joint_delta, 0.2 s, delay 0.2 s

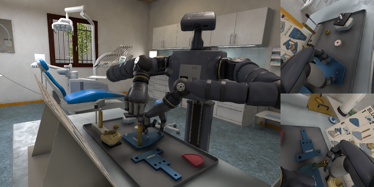R joints 80 19 -74 95 55 -76 46, 576 30 114, 0 0 -100, 89 46 0, 2, tips 10 35 124, 18 59 125, 6 45 69, -10 42 62, -21 41 56. L joints 77 37 -87 114 66 -54 21, 464 10 32, 0 0 -100, -49 87 -1, 40, tips 15 -19 124, 24 -75 126, 7 -74 126, -10 -40 66, -22 -39 59. Torso joints 655. Camera 1031 389 330, -76 -61 -20, -63 77 3

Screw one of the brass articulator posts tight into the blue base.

R502497498497497496503509t506494500i498507500m500500499r500500499l500500500 L490502493495492508497503t500502501i500499500m500500500r500500500l500500500
